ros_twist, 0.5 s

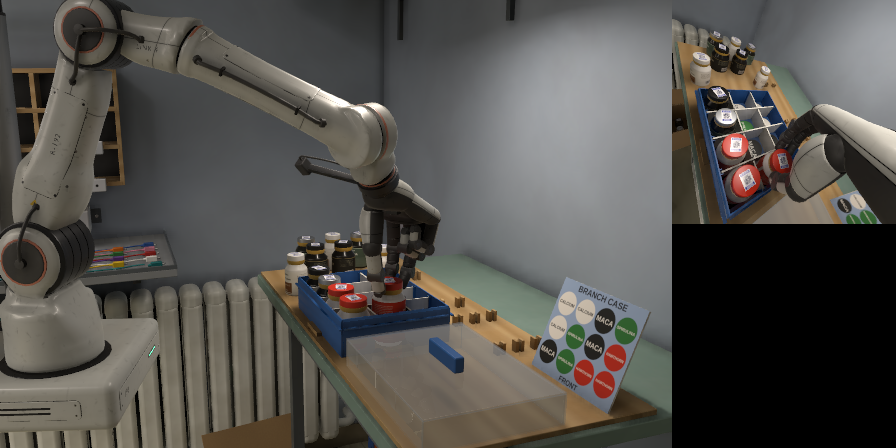R 615 45 122, -1 1 -100, 57 82 0, 39, tips 21 36 176, 34 95 178, 9 97 178, -14 61 79, -31 59 72. Base. Camera 492 -1003 446, 3 98 -21, 100 -3 -1

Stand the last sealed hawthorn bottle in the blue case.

twist: {linear: {x: 0.000, y: 0.000, z: -0.045}, angular: {x: 0.00, y: 0.00, z: 0.00}}
gripper: {position: 0.040}
thumb: {thumb_x: -0.002, thumb_y: -0.040, thumb_z: 0.008}
index: {index_x: 0.003, index_y: 0.021, index_z: 0.004}
middle: {middle_x: 0.002, middle_y: 0.021, middle_z: 0.006}
ring: {ring_x: 0.000, ring_y: 0.000, ring_z: 0.000}
little: {little_x: 0.000, little_y: 0.000, little_z: 0.000}
cmd_vel: {linear: {x: 0.000, y: 0.000}, angular: {z: 0.000}}
